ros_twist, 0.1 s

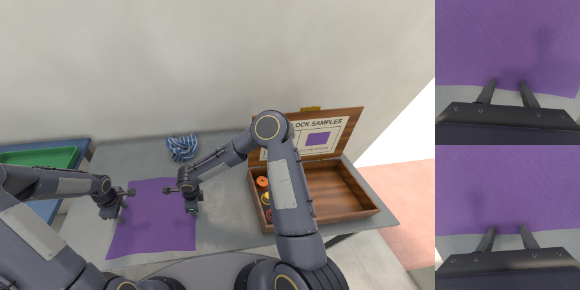R 382 44 813, 0 0 -100, 100 -4 0, 52. L 396 338 816, 0 0 -100, -100 4 0, 52. Base. Head -8 47. Camera 52 -9 1545, 67 -9 -73, -14 -99 0

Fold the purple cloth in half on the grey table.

right_twist: {linear: {x: 0.000, y: 0.000, z: 0.000}, angular: {x: 0.00, y: 0.00, z: 0.00}}
right_gripper: {position: 0.052}
left_twist: {linear: {x: 0.000, y: 0.000, z: 0.000}, angular: {x: 0.00, y: 0.00, z: 0.00}}
left_gripper: {position: 0.052}
cmd_vel: {linear: {x: 0.000, y: 0.000}, angular: {z: 0.00}}
head: {pan: 0.00, tilt: 0.00}
